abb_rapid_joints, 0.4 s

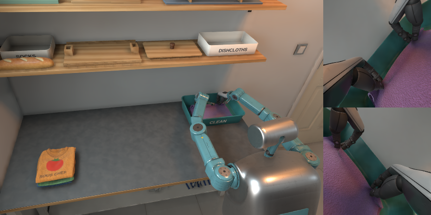R joints 112 4 -76 35 61 -53 21, 842 -81 842, 19 0 -98, 96 23 19, 1, tips 15 37 126, 23 53 126, 2 52 127. L joints 111 7 -73 38 60 -54 19, 841 94 841, 19 0 -98, -95 24 -18, 1, tips 13 -37 126, 19 -53 126, 4 -53 128. Torso joints 80. Base. Camera -411 740 1950, 73 -22 -64, -23 -97 7
T_ROB_R: MoveAbsJ [112.0,4.1,-76.0,35.1,60.6,-53.5,20.8], vmax, fine, tool0;
T_ROB_R: g_MoveTo 0.6;
T_ROB_R: Set_thumb [15.4,37.1,125.8];
T_ROB_R: Set_index [22.8,53.1,126.4];
T_ROB_R: Set_middle [2.2,52.3,126.8];
T_ROB_L: MoveAbsJ [110.8,6.5,-73.3,37.7,59.6,-54.3,19.1], vmax, fine, tool0;
T_ROB_L: g_MoveTo 1.4;
T_ROB_L: Set_thumb [13.4,-36.9,126.0];
T_ROB_L: Set_index [19.4,-53.2,125.9];
T_ROB_L: Set_middle [3.6,-53.4,127.5];
Set_torso [79.7];
Set_base [0.0,0.0,0.0];

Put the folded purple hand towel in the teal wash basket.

T_ROB_R: MoveAbsJ [111.4,4.2,-76.1,35.4,60.1,-53.0,21.1], vmax, fine, tool0;
T_ROB_R: g_MoveTo 0.0;
T_ROB_R: Set_thumb [17.3,61.3,116.7];
T_ROB_R: Set_index [19.9,37.6,120.0];
T_ROB_R: Set_middle [4.2,42.3,121.8];
T_ROB_L: MoveAbsJ [110.3,6.9,-73.5,38.3,59.0,-53.6,19.7], vmax, fine, tool0;
T_ROB_L: g_MoveTo 0.0;
T_ROB_L: Set_thumb [17.4,-63.3,116.3];
T_ROB_L: Set_index [19.5,-38.6,119.6];
T_ROB_L: Set_middle [4.7,-42.2,121.4];
Set_base [0.0,0.2,0.0];
